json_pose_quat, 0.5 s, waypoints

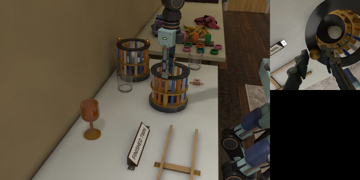R 497 161 198, 0 0 -100, -29 -96 0, 34. Base. Camera 371 1114 669, 23 -83 -51, -96 -27 0
{"arm": {"position": [0.497, 0.161, 0.198], "rotation": [0.001, 0.989, -0.145, 0.001], "gripper": 0.034}, "base": [0.000, 0.000, 0.000]}

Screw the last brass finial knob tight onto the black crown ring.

{"arm": {"rotation": [0.001, 0.987, 0.159, 0.001]}}
